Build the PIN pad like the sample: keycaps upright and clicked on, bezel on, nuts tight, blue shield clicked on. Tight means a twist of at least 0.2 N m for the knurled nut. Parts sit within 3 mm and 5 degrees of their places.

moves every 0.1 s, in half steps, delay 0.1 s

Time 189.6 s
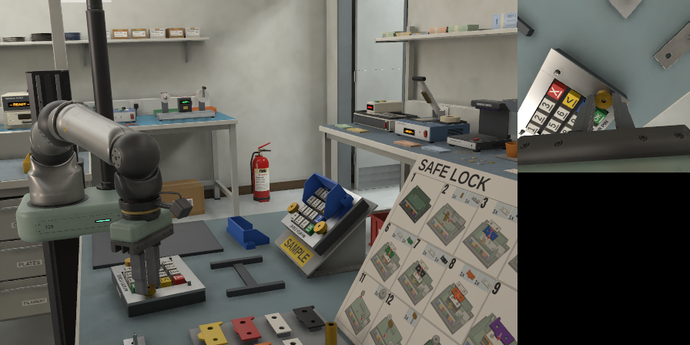C512 R448597467500600500448500415024e393533538

R500500500500616500500
R500500500500616500500e504502499
R500500500500618500500
R500500500500618500500
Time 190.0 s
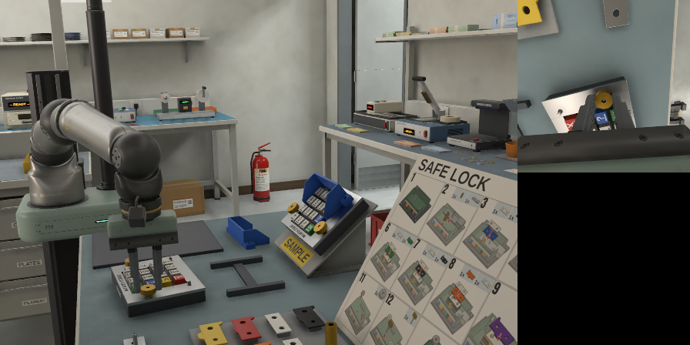C512 R448597467500600500401500488024e394532539

R500500500500616500500
R500500500500616500500
R500500500500618500500
R500500500500618500500
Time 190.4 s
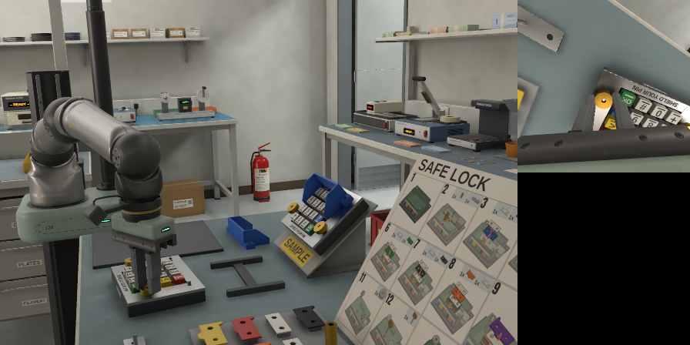C512 R448597467500600500429500570024e395531540

R500500500500616500500
R500498500500616500500e502498501
R500498500500618500500
R500498500500614500500
